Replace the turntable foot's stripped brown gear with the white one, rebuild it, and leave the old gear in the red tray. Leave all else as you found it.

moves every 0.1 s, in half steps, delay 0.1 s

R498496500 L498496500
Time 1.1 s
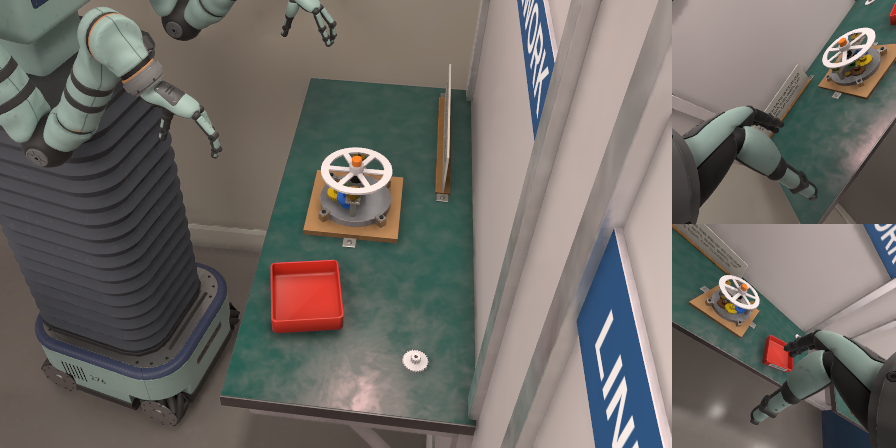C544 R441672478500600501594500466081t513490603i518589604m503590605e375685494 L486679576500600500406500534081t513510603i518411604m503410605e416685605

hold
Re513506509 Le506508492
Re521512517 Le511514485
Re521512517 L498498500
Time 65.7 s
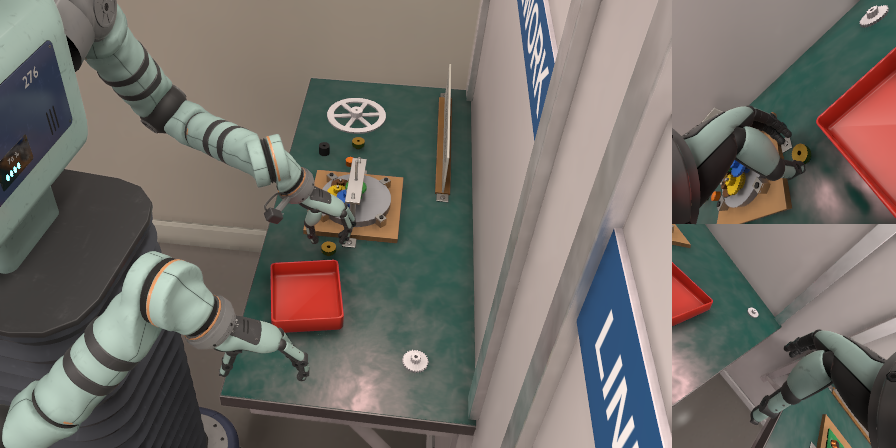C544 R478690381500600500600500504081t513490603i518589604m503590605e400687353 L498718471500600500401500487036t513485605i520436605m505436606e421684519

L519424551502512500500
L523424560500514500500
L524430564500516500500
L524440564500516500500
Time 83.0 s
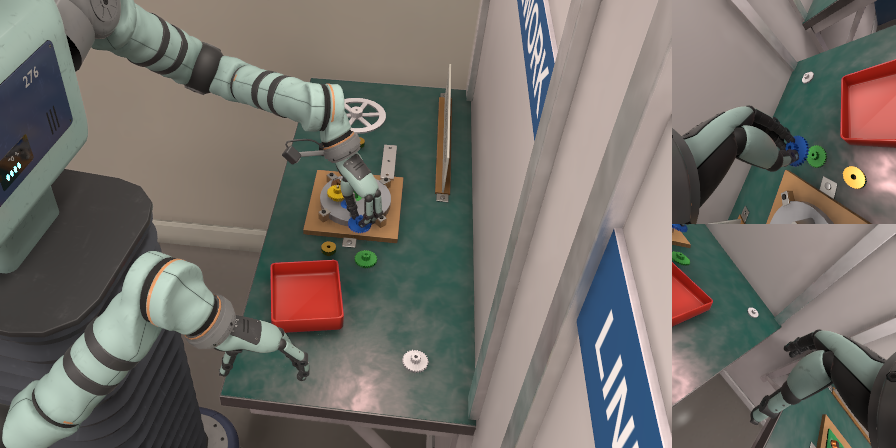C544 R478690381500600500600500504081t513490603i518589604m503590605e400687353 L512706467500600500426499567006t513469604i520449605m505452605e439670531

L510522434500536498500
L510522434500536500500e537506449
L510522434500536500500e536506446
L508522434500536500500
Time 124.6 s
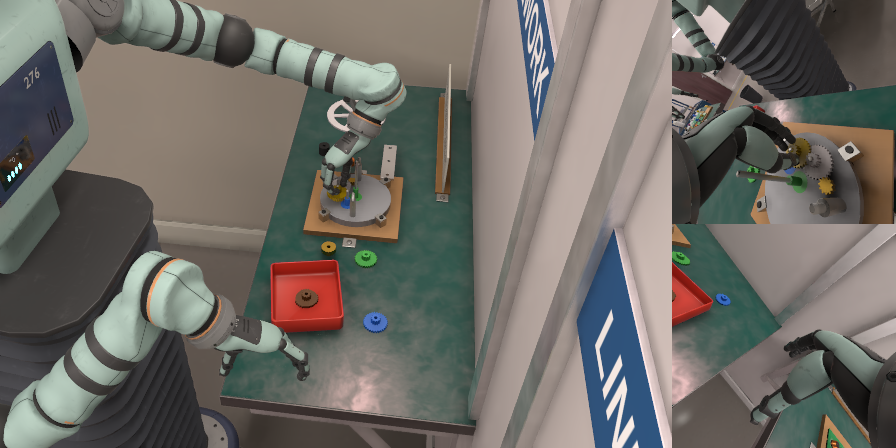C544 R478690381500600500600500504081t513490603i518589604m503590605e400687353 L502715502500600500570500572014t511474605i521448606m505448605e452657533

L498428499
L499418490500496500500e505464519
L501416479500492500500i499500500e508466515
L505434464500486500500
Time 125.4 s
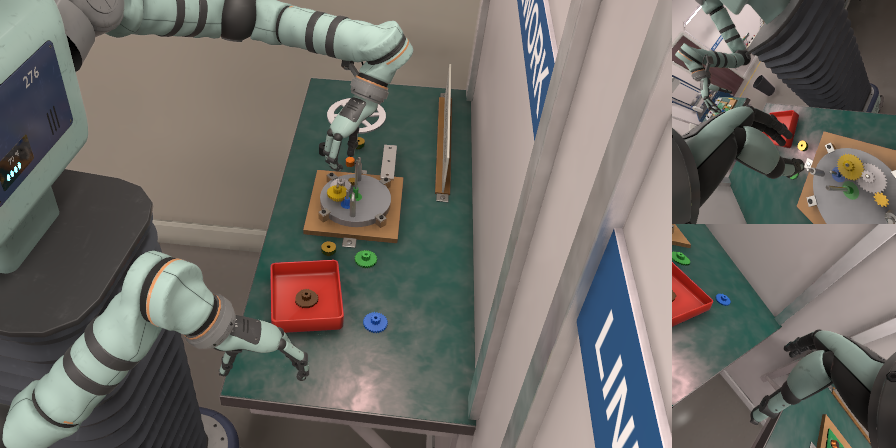C544 R478690381500600500600500503081t513490603i518589604m503590605e400687353 L505691490500600500558500582031t513482605i520439606m505439605e456647537

L520536400500464498500
L520540400498464499500
L518542401498464499500
L518544401500462498500
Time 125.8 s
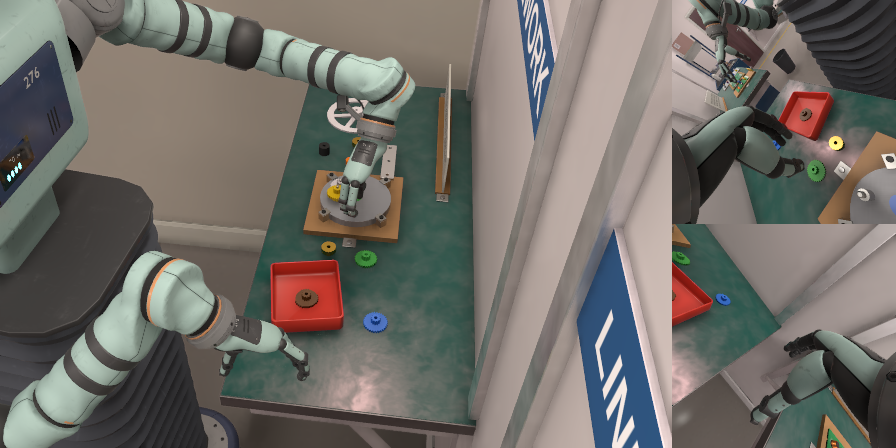C544 R478690381500600500600500504081t513490603i518589604m503590605e400687353 L510699468499600500534500594031t513482605i520439606m505439605e459656526

L520542400500462498500e503542431
L521544402500464498500
L518546407500466498500
L513544420499470496500
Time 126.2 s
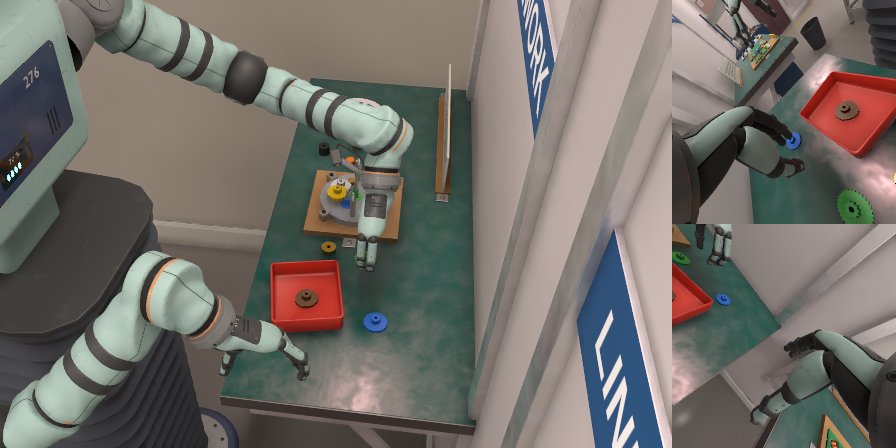C544 R478690381500600500600500503081t513490603i518589604m503590605e400687353 L515709446499600500506500600031t513482605i520439606m505439605e461664511

L511538437501476496500
L506526459501484498500
L502514477500492498500
L501506489500496498500
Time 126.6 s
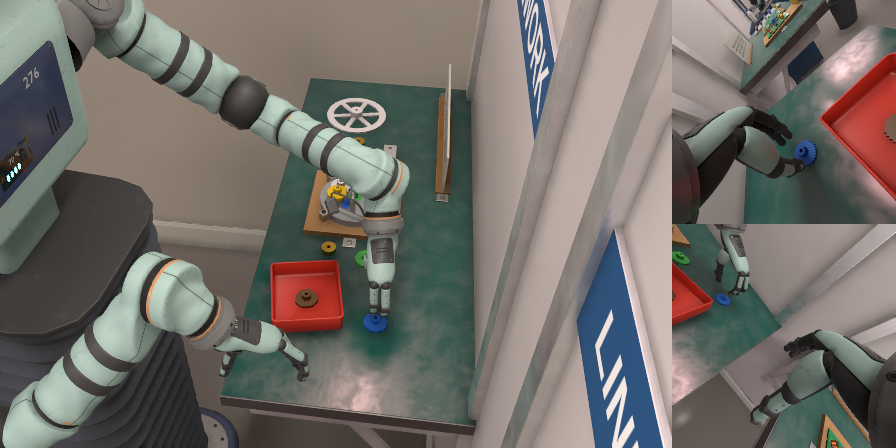C544 R478690380500600500600500504081t513490603i518589604m503590605e400687353 L518718432499600501488499599031t513482605i520439606m505439605e461668500

hold
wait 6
L498498500
hold
hold
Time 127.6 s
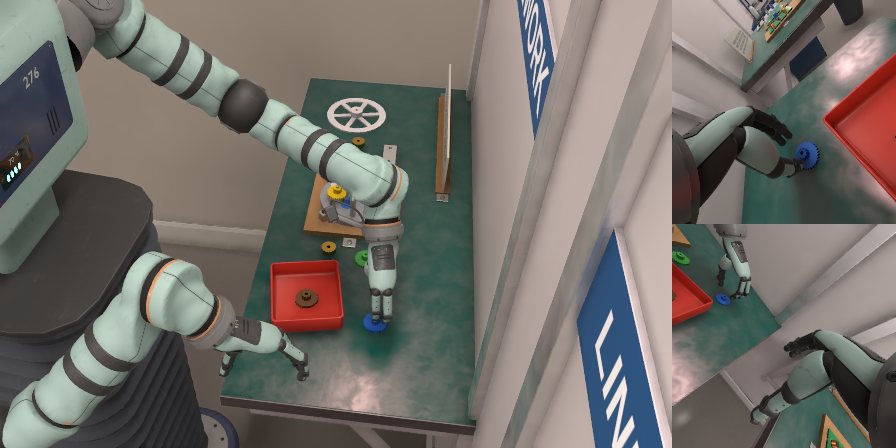C544 R478690381500600500600500504081t513490603i518589604m503590605e400687353 L518719431500600500486500599031t513482605i520439606m505439605e461669499

L496512501t500495500i500504500m501503500
L496528501t500493500i500506500m501505500
L498530500i500506500m500505500
L498522500t500494500i500506500m500506500
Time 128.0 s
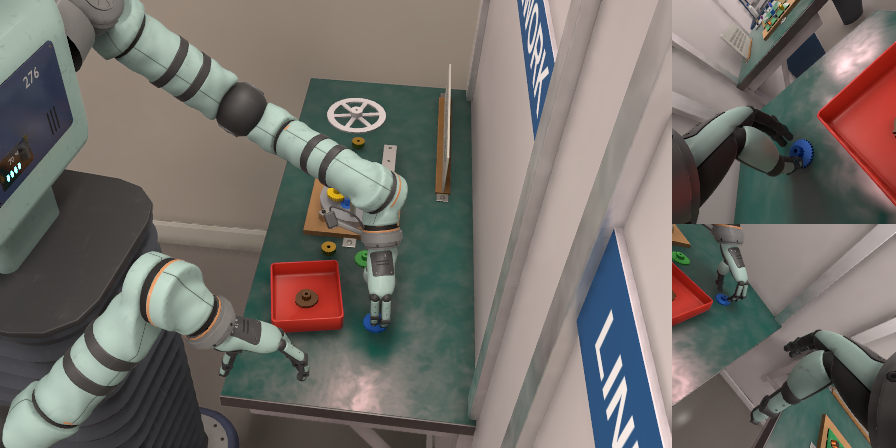C544 R478690381500600500600500504081t513490603i518589604m503590605e400687353 L518723431500600500486500599023t513478605i520443606m506442605e460669498

L496510501t500494500i500506500m500506500
Lt500494500i500507500m500506500
Lt500494500i500507500m500506500
Lt500494500i500507500m500506500
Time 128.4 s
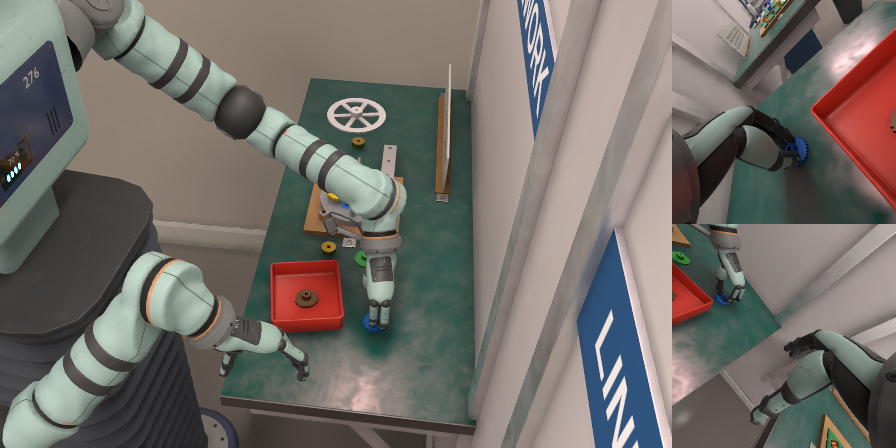C544 R478690380500600500600500504081t513490603i518589604m503590605e400687353 L518726431500600500486500599010t513472605i520450606m506449606e459670497

Lt500497499i500503499m500501499
Lt500492497i499504498m500502498
Lt501487495i499505497m499504497
Lt502485494i499506497m499506497
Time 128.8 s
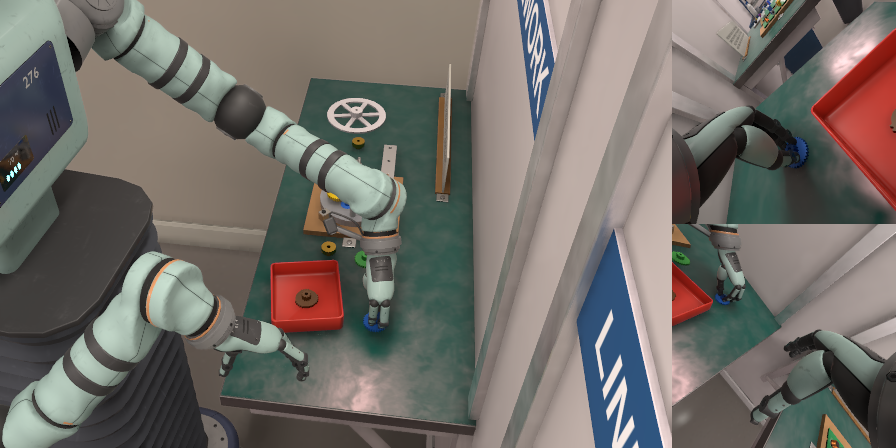C544 R478690380500600500600500504081t513490603i518589604m503590605e400687353 L518726431500600500486500599007t513471605i520452606m506450605e459670497

Lt502487495
Li498507498
L498488500
L499478502500498500500
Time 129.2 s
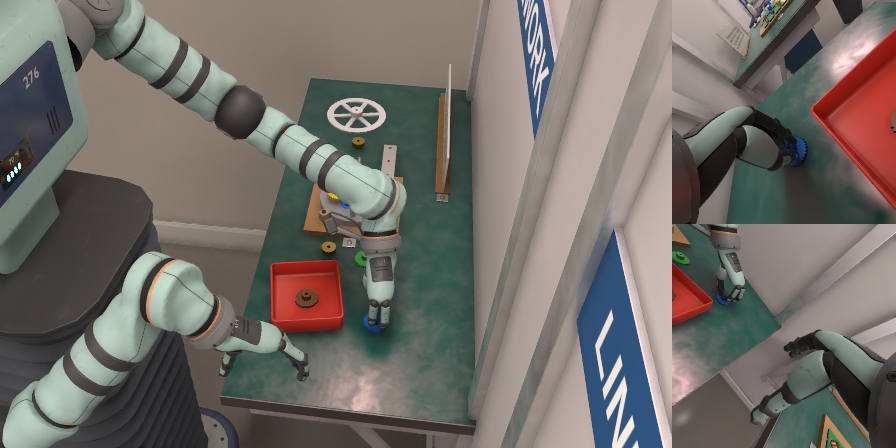C544 R478690380500600500600500504081t513490603i518589604m503590605e400687353 L518726431500600500486500599005t513469604i521452606m505450605e459670497

L495470514500492500500
L493468529500484500500
L491466546498474500500
L488468561498468500500
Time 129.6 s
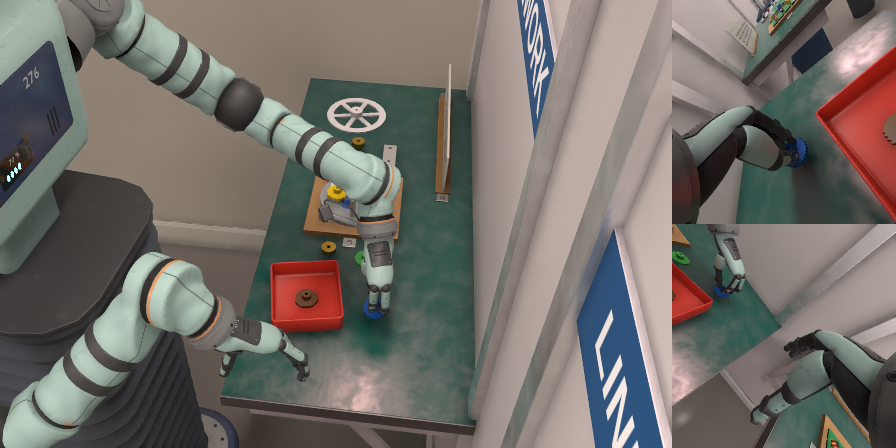C544 R478690380500600500600500504081t513490603i518589604m503590605e400687353 L517720436500600500477500597005t513469604i520452606m505450605e458670502

L486468566500466500500
L486468566500464500500
L488468565500464500500
L488468565500464500500e463500549
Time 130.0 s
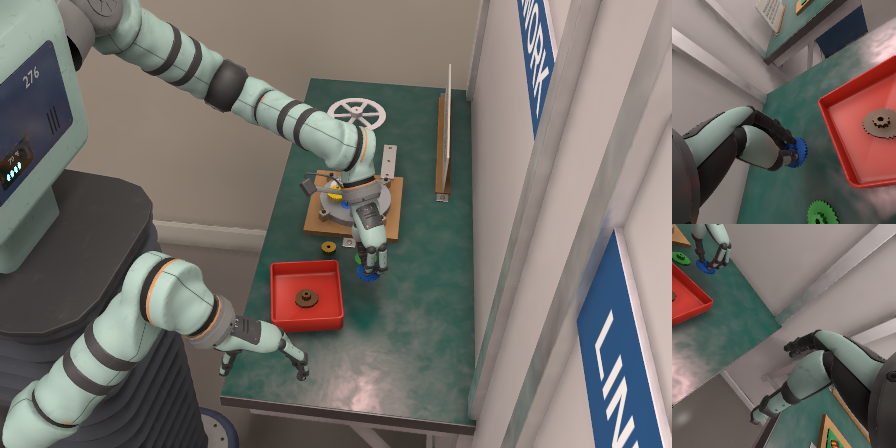C544 R478690381500600500600500504081t513490603i518589604m503590605e400687353 L514712452500600500449500586005t513469604i520452606m505451605e449670521

L488468565500464500500
L487470563500464502500
L485470564500464502500
L486470566500464500500
